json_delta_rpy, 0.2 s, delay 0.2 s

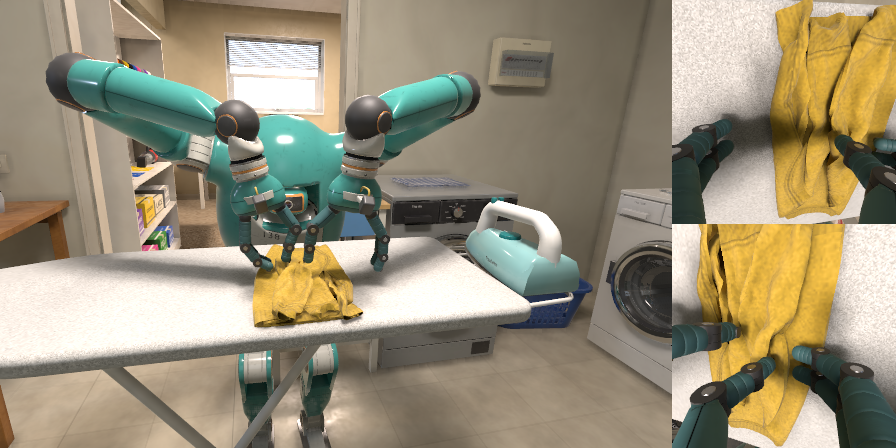R 485 -56 923, 1 24 -97, 9 -97 -24, 16, tips 0 -17 145, 12 16 147, -12 16 147. L 522 58 929, -6 -12 -99, -6 -99 13, 105, tips 0 61 146, 12 -61 147, -12 -60 146. Camera 1115 -94 1165, -94 22 -28, 22 98 2

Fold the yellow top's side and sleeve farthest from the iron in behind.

{"right": {"position": {"x": 0.1, "y": -0.3, "z": -3.3}}, "left": {"position": {"x": 0.1, "y": -1.2, "z": -3.0}}}
